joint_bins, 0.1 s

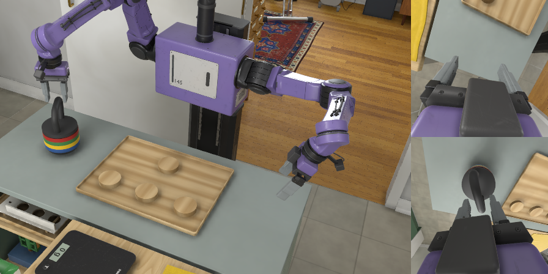R joints 159 -6 -14 89 36 -85 160, 518 -301 208, 0 -1 -100, -50 87 -1, 46. L joints 136 74 55 73 -16 -118 -35, 502 484 180, 12 -42 -90, -96 -26 0, 94. Torso joints 697. Base. Camera 1479 670 1040, -73 -33 -60, -45 89 6

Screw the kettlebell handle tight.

130 136 136 129 117 129 93 124 128 128 128 128 128 128 128 255 128 128 128 128
